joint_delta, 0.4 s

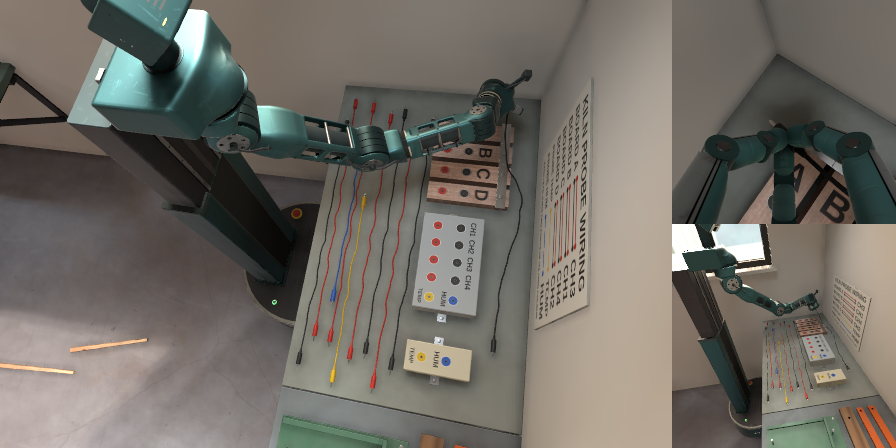R joints -23 41 56 60 -62 85, 634 361 125, 39 43 -82, 17 -90 -39, 3, tips 0 -5 150, 10 6 150, -11 6 151. Torso joints 685. Base. Camera 482 -411 1247, -20 30 -93, 97 21 -14

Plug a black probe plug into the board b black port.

R461497603274290532520t500501499i466481469m536479466
